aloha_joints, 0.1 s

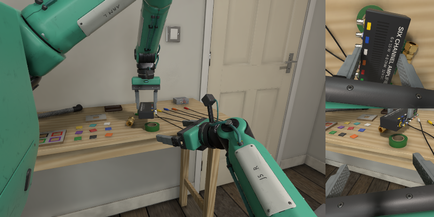R joints 57 -1 -71 81 -68 47 -67, 464 304 75, -36 90 -25, 91 40 12, 107. L joints 128 -3 124 111 58 52 -11, 440 543 88, -1 0 -100, -96 28 1, 60. Torso joints 519. Camera 246 -203 324, 32 90 -31, 94 -33 0
[2.229, -0.059, 2.165, 1.942, 1.014, 0.916, -0.195, 0.54, 1.001, -0.010, -1.237, 1.416, -1.187, 0.817, -1.161, 0.97, 0.519]

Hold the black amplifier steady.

[2.276, -0.091, 2.209, 2.003, 0.996, 0.875, -0.027, 0.45, 0.924, -0.033, -1.228, 1.411, -1.190, 0.728, -1.162, 0.95, 0.519]
